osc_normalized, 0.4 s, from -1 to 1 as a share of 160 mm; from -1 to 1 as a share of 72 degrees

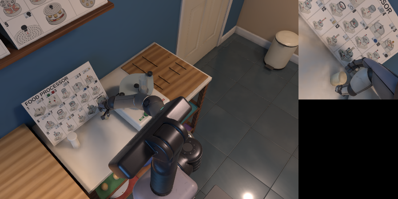R 665 -204 56, -1 0 -100, 100 1 -1, 46, tips 13 9 105, 20 68 106, 5 67 106, -8 34 55. Base. Camera -90 198 1257, 42 -43 -80, -71 -70 0

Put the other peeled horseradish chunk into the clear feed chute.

[0.001, -0.004, -0.041, 0.000, 0.000, 0.000, 0.19, 0.001, 0.026, 0.000, 0.000, -0.050, 0.000, 0.000, -0.053, 0.000, 0.000, 0.000, 0.000, 0.000, 0.000, 0.000]
